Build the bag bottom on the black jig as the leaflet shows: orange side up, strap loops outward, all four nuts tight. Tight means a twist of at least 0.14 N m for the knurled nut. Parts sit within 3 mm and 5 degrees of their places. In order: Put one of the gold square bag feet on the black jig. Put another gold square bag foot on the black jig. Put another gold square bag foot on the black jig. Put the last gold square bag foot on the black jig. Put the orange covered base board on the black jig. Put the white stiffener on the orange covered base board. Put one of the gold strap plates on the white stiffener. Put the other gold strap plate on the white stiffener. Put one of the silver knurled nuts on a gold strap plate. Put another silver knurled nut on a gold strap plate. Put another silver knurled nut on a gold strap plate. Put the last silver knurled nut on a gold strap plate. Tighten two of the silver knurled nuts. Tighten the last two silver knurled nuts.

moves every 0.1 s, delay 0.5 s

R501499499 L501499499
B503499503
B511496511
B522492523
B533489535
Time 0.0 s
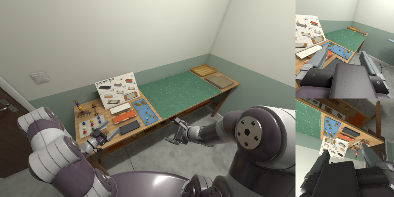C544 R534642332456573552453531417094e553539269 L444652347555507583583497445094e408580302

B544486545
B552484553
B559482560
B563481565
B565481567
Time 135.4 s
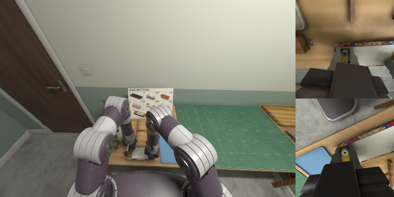C544 R508713318500600500410500544019e513586312 L470712332499600500590501456019e469585324

R500499499499554500500 L501500499500553500500
R500499499500537500500 L501500499501536500500
R500499499500515500500 L500500499500515500500
hold
L500500499500500500500
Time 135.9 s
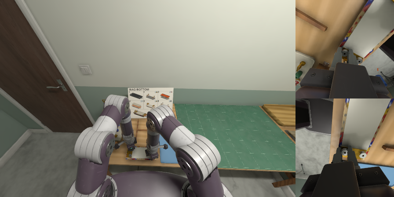C544 R508711318500600501486499599019e514584310 L470710332499600500514500401019e469584326

hold
hold
R500499499500478500510 L500500499500477500510
R500499499500455500506 L500500499500455500506
R500499499500445500500 L500500499500445500500
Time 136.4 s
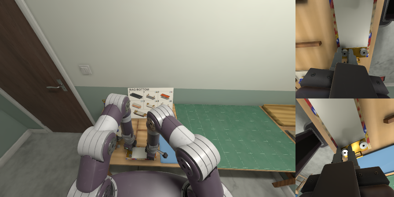C544 R508711318500600500529500596019e514584310 L470711332500600500471500404019e469584327

R500500499500445500500 L500499498501445500500
R501500499500448500500 L500499498501447500500
R501499499500450500500 L501499499500450500500
R501499499500450501500 L501499500500450500500
R500499500500448501500 L500499499500448500500
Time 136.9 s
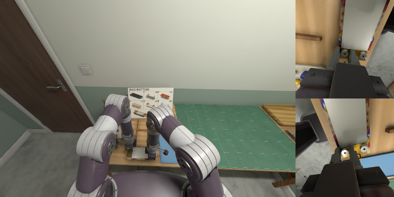C544 R508711318500600500488500599025e514584310 L470711332500600500511500401025e469584325

R500500499500462500500 L500499499500462500500
R500500499500483500500 L500499499500483500500
hold
L500499499500500500500
hold
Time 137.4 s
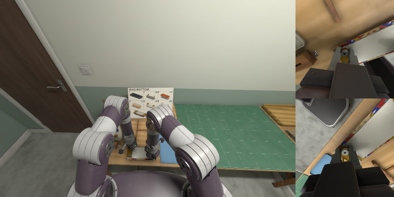C544 R508711318500600500412500548025e513584312 L470711333500600500588501452025e469584324

R501499499500501500487 L501500499500501500487
R501499499500516500500 L501500498500516500500
R500499499501538500500 L500499499500538500500
R500499499501549500500 L500499499500549500500
R500499499500549500500 L500499499500549500500
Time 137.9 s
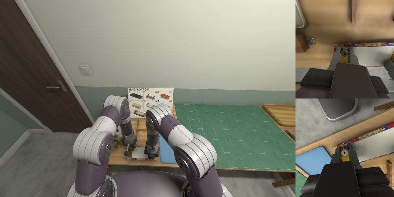C544 R508711318500600500403500525025e513584311 L470710333500600500597500476025e469584324

R500499499500548500490 L500499499500549500500
R500499499500551500500 L500499499500551500490
R500499499500554500500 L500499499500554500500
R499499499499554500500 L500499499500555500500
R499499499499546500500 L500499499500546500500e501500505
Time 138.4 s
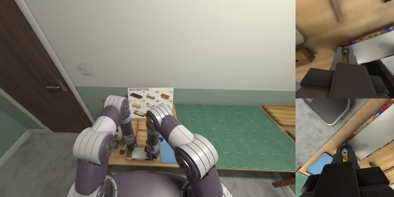C544 R508711318499600500429499570019e513584311 L470711332500600500572500430019e469584324

R500499499500526500500 L500499499501526500500
R500499499
hold
L500499499
hold
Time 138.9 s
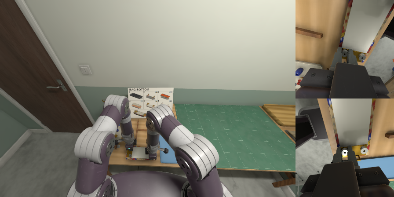C544 R508711318500600500515500599018e513585310 L470711332500600500485500401019e469584326

R500499499500500500500
hold
hold
R500499499500478500510 L500499499500478501510
R500499499500455500507 L500499499500455501506
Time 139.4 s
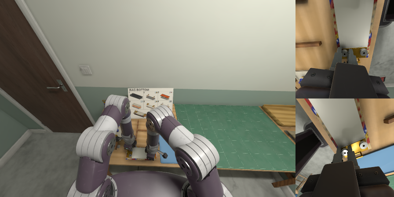C544 R508712318500600500529500596018e513585310 L470712332500600500471500404019e469585326

R501499499500445500500 L500499499500445500500
R500499500500445501500 L500499499501445500500
R500499499500445501500 L500499498501445500500
R500500499500445500500 L500500498500445500500
R501500500500445500500 L501500499500445500500
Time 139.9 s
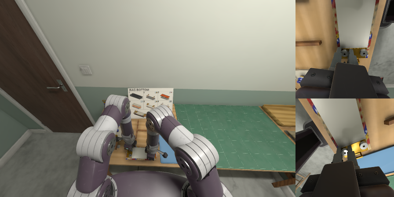C544 R508712318500600500509500600028e513585311 L470712332499600500492500400029e470585326

R501499500500449500500 L501499499500449500500
R501499499500468501500 L500499499500468500500
R500499499500488500500 L500499500500488500500
hold
hold
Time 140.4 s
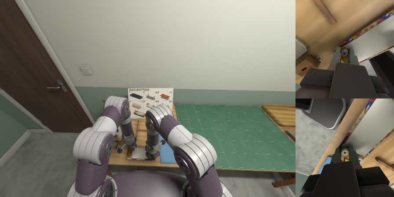C544 R508712318500600500420500560025e513585311 L470712332499600500580500440025e469585324

hold
hold
R500500499501522500487 L500499499500522500487
R500500499501545500500 L500499499500545500500
R500499499500555500500 L500499499500555500500
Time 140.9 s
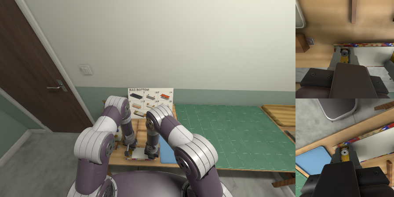C544 R508712318500600500403500525025e513585311 L470712332499600500597501475025e469585324

R500499499500555500500 L500499499500555499500
R500499499500552500500 L500499499500552499500
R500499499500549500492 L500499499500550500490
R500499499500550500500 L500499499500550500500
R500499499500552500500 L500499499500552500500
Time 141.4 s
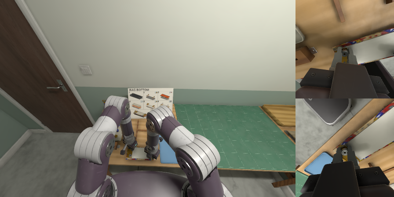C544 R508712318500600500428500569018e513586311 L470712333499600500572501431019e469585325

R500499499500538500500 L500499499501538500500
R500499499500517500500 L500499499501517500500
hold
L500499499
hold
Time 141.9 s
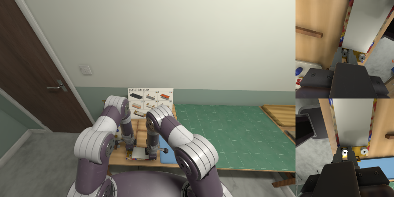C544 R508712318500600500514500599018e513585310 L470712332500600499486499401019e469585325

hold
R500499499500478500510 L500499499500477501510
R500499499500456500507 L500499499500456501506
R500499499500450500500 L500499499500451501500
R500499499500455500500 L500499499500455500500
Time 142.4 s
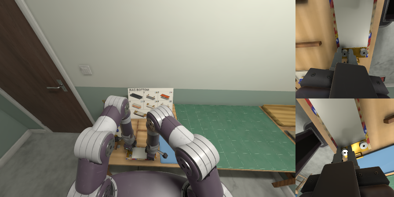C544 R508712318500600500529500596018e513585310 L470712332500600500471500404019e469585325

R501499499500455500500 L500500498500455500500
R501500499500451500500 L500499499501450500500
R500500499500447500500 L501499499501446500500
R500499499500445501500 L501499500501445500500
R500499499500455501500 L500500499500456500500
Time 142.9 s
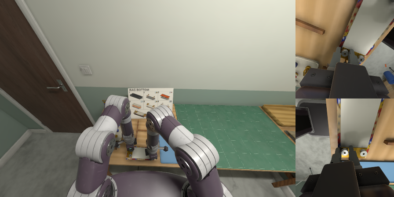C544 R508712318500600500466500594025e513585310 L470712332499600500534500406025e469585325

R501500499500477500500 L500499499500477500500
hold
R500499499500500500500 L500499499500500500500
hold
hold
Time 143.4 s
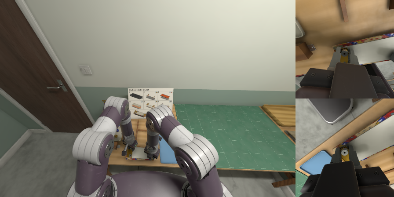C544 R508712318499600500405499531025e513585311 L470712333499600500595501469025e469585324

hold
hold
R501499499500522500487 L501499498500522500487
R501499499500545500500 L501499498500545500500
R500499499500555500500 L501499499500555500500
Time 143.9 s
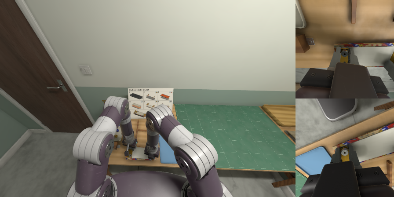C544 R508712318500600500403500525025e513585311 L470712333500600500597500475025e469585324

R500499499500555499500 L500499500500555500500
R500499498500555499492 L500499500500555500500
R500499498501555500500 L501499499500555500492
R500499498501555500500 L501499499500555500500
R501500498500551500500 L501499499500551500500
R501500498499533500500 L500499499500533500500
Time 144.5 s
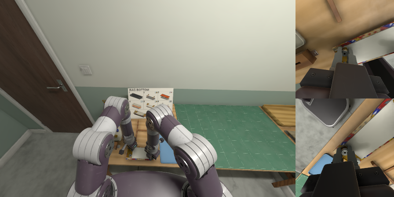C544 R508712318499600500435500576018e513585312 L470712332500600500565500424018e469585324

Re497500508
Re495499510
Re494499511
Re494499511
Re494499511
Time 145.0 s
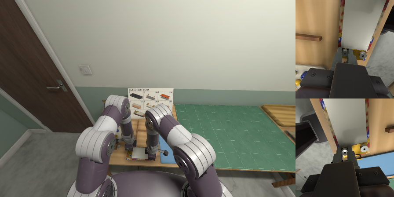C544 R508712318500600501525499597018e513585311 L470712332500600500476500403018e469585325

Re494499511
hold
hold
R500499499500479500510 L501499499500480500510
R500499499500459500507 L501499499500460500507
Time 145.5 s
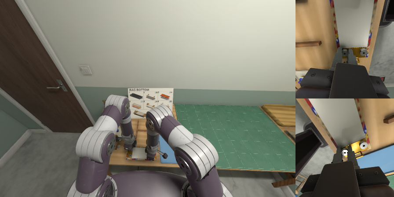C544 R508712318500600501529500596018e513585311 L470712332500600500472500404018e469585326

R500499499499448500500 L500499499500449500500
R501499499500445500500 L500499499500446500500
R501500499500444500500 L500500499500445500500
R501499499500445500500 L500499499501445500500
R501499499500445500500 L500499499500445500500
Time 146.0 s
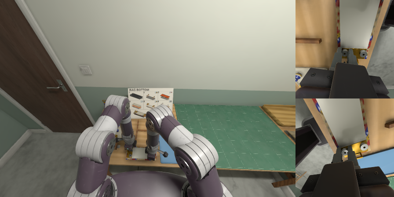C544 R508712318500600500502500600025e513585310 L470712332500600500499500400026e469585325

R500499499500447501500 L500499499500447500500
R500500499500463500500 L500500499500464500500
R500500499500484500500 L501499499500485500500
L501499499
hold
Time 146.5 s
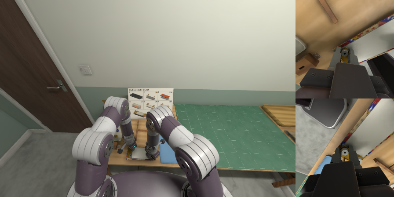C544 R508712318500600500417500555025e513585310 L470711332500600500583500445025e469585323

R501499499500503500485 L500499499500502500485
R501499499500519500500 L500499499500518500500
R500499499500540500500 L500499499500540500500
R500499499500552500500 L500499499500552500500
R500499499500556500500 L500499499500555500500
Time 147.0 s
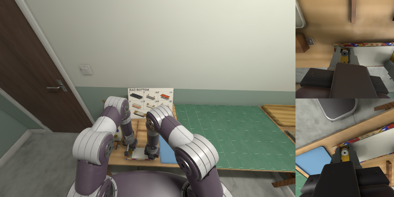C544 R508712318500600500403500524025e513585311 L470712332500600500597500475025e469585324

R500499499500556499500 L500499499500556500500
R501499499500555499500 L500499499500555500500
R501499499500555499500 L500499499500554500500
R500499498500554500500 L500499499501553500500
R500499498500537500500 L500499499501537500500
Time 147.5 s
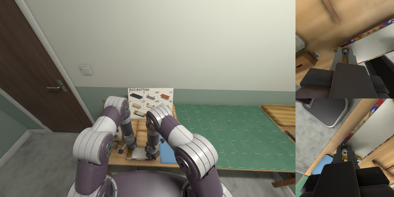C544 R508712318499600500440500580018e513585311 L470712332500600500560500420018e469585324

R501499498500515500500e506501493
L501499499500503501500
R501499498
hold
L500499499
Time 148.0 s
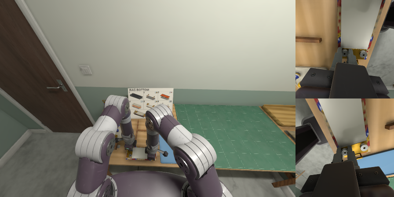C544 R508712318500600500527500596018e512585311 L470712332500600500473500404018e469585325

hold
hold
R501499499500479500510 L500499499500478500510
R501499499500457500507e497499506 L500499499501457500507
R500499499500446500500 L500499499501447500500
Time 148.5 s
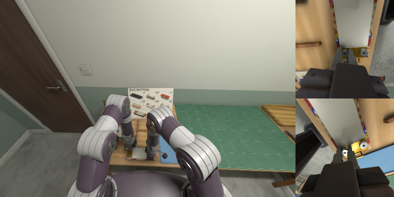C544 R508712318500600500530500595018e514585309 L470712332499600500471500404018e470585326

R500500499500444500500 L500499498500445500500
R500499500500445500500 L500499498500445500500
R500499499500445500500 L501500499500445500500
R500499499500445500500 L501500500501445500500
R500500499500447501500 L500499499501447500500
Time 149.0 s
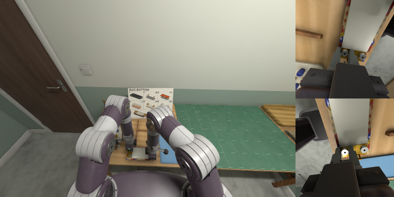C544 R508712318500600500481500598025e513585311 L470712333499600500520501402025e469585325

R501500499500465501500 L500499498500465500500
R501499499500486500500
hold
L500499499500501500500
R500500499500504500485 L500499499500503500485
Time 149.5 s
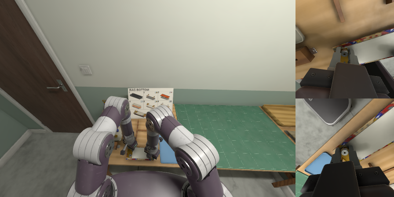C544 R508712318500600500407500537025e513585310 L470712332499600500593501464025e469585323

R500499499500521500500 L500499499500520500500
R500499499501541500500 L500499499500541500500
R500499499501553500500 L500499499500553500500
R500499499500556500500 L500499499500556500500
R500499499500556500500 L500499499500555500500
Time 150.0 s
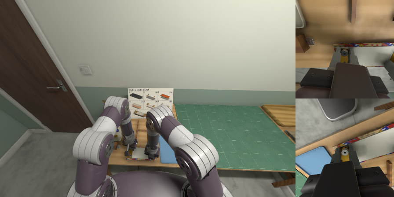C544 R508712318500600500403500526017e513585311 L470712333500600500597500474018e469585324

R500499498500555500500 L500499499500555500500
R500499498500555500500 L500499499500555500500
R500499498500552500500 L500499499500553500500
R500500498500535500500 L500499499500535500500
Re495499510 Le500501501
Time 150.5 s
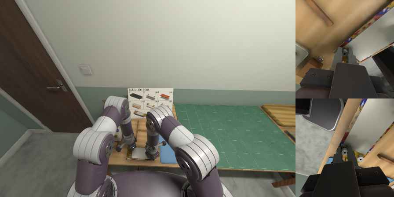C544 R508712318500600500460500592018e513585310 L470712332500600500541500409018e469585324

R501499498500502500500
hold
hold
R500500498500477500510 L500499499501478501510
R500500498500454500507 L500499499501455501507
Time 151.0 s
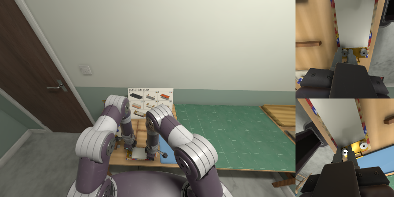C544 R508712318500600500530500595018e512585312 L470712332500600500471500404018e469585325

R500499499500444500500 L500499499501445500500
R501499499500444500500 L500500498500445500500
R501499499500444500500 L500499498500445500500
R501499500500444500500 L500499499500445500500
R500499501500444501500 L501499500501445500500
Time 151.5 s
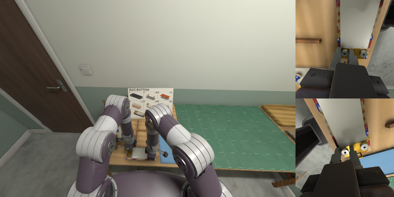C544 R508712318499600500499500600025e512585312 L470711332499600500502500400026e470585326

R500499500500448501500 L501500499501449500500
R500499499500467500500 L500500498500467500500
L500499499
hold
R501500499
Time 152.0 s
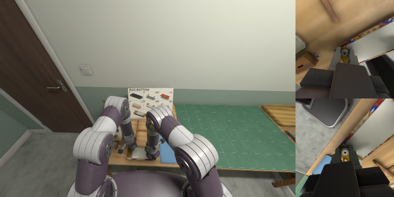C544 R508712318500600500414500551025e513585311 L470711333500600500586501448025e469585324

hold
hold
R500499499501522500485 L500499499500522500485
R500499499501545500500 L500499499500545500500
R500499499500556500500 L501499499500555500500
R500499499500556500500 L501499499500555500500
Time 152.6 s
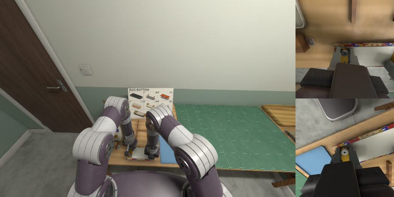C544 R508712318500600500403500524025e513585311 L470712332500600500597500475025e469585324

R500499499500555500500 L500499499500555500500
R500499498500555500500 L500499499500555500500
R500499498500555500500 L500499499500555500500
R500499498500551500500 L500499499500551500500
R500499498500533500500 L500499499500532500500
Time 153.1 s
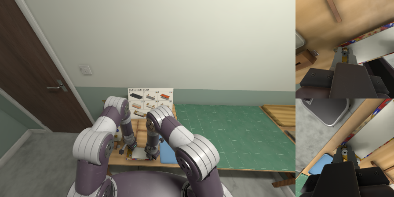C544 R508712318500600500435500576018e513585311 L470712332500600500565500424018e469585324

Re498500503 L500499499500512500500e502500505
hold
hold
hold
R500500498500477501510 L500499499501478501510
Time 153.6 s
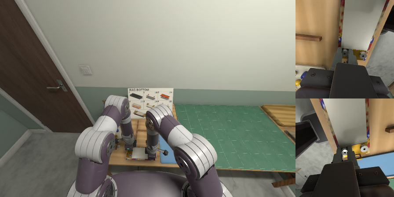C544 R508712318500600500525500597018e512585312 L470712332500600500475500403018e469585325

R500500498500454501507 L500499499501455501507
R501500498500444501500 L500499499500445500500
R501499499501443500500 L501499499500445500500
R501499499501444500500 L501499499500445500500
R501499499500444500500 L500499498500445500500
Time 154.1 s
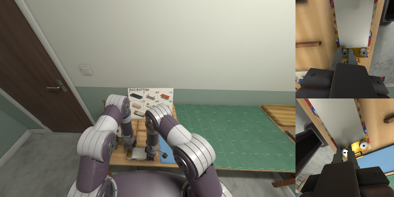C544 R508712318500600500527500596018e512585312 L470712332500600500474500403018e469585326

R501500500500445500500 L500499499501445500500
R500500500500449500500 L500499500501449500500
R500499499500468500500 L500499500500468500500
R500499499500488501500 L500500498500488500500
R501499499500498500500
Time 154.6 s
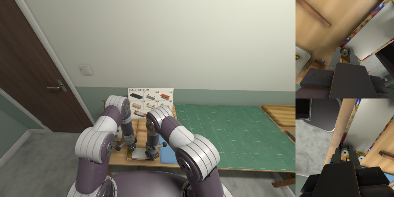C544 R508712318500600500433500575025e513585311 L470712333499600500566500425025e469585325

R501499499
hold
R500500499500504500485 L500499500500504500484
R500500499500523500500 L500499500500523500500
R500499499500544500500 L501499499500543500500
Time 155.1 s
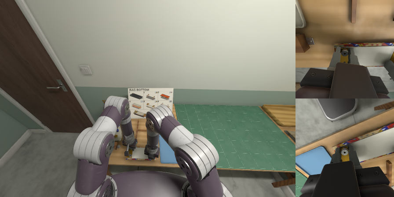C544 R508712318499600500403499524025e513585311 L470712332499600500597501476025e469585324

R500499499500554500500 L500499498500553500500
R500500499500556500500 L500499498499556500500
R500499499501556500500 L500499499499556500500
R500499499500555500500 L500499499500555500500
R500499498500555500500 L500499498500555500500
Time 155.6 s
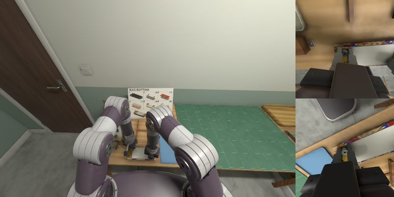C544 R508712318500600500410500544018e513585311 L470712333499600500589501455018e469585324

R500500498500551500500 L500499499500551500500
R500500498500533500500 L500499499500533500500
hold
R500499498500502500500
hold
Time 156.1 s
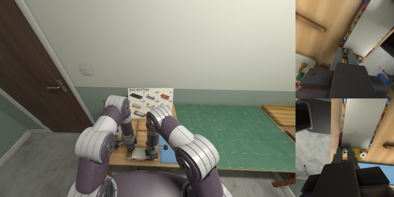C544 R508712318500600500490500600018e513585311 L470712333500600500510500400018e469585326

hold
R500499498500476501510 L500499499500478500510
R500500498500453501507 L500499499500455500507
R501500498500443500500 L500499499501445500500
R501500499501443500500 L500499498501444500500
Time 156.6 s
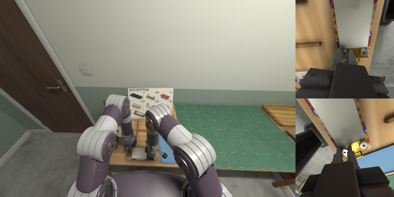C544 R508712318500600500531500595018e512585312 L470712332500600500471500404018e469585326

R501499499500444501500 L500499498500445500500
R501499499500444501500 L500499499500445500500
R501500500500444500500 L500500500500445500500
R500499500501448500500 L500500500500449500500
R500499499500468500500 L500499499500468500500
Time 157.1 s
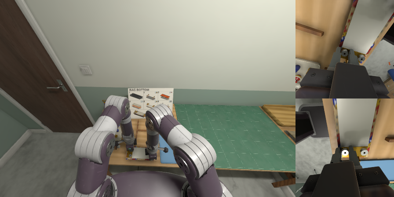C544 R508712318500600500469500595025e513585310 L470712332500600500531501405025e469585324

R500499499500488500500 L500499498500488500500
hold
L501499499
hold
hold
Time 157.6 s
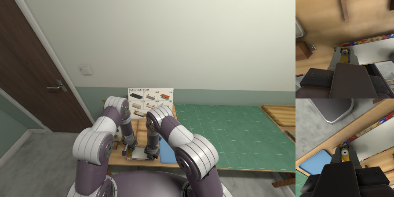C544 R508712318500600500404500528025e513585310 L470712333500600500596500471025e469585324

R501499499500523500485 L500500499500523500485
R501499499500545500500 L500499499500545500500
R500500499500556500500 L500499499500555500500
R500500499500556500500 L500499499500556500500
R500500498500556500500 L500499499500555500500
R500500498500556499500 L501499499500555500500
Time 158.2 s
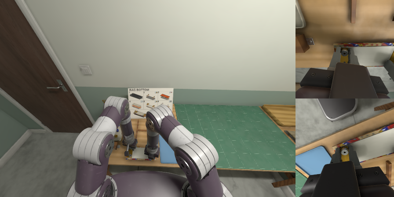C544 R508712318500600500403500526025e513585311 L470712332500600500596500472025e469585324

R500500498500555499500 L501499499500555500500
R500500498500551500500 L500499499500551500500
R500500498500533501500 L500499499500532500500
R501500498500513500500 L500499499500512501500
Re499502502 Le503499506
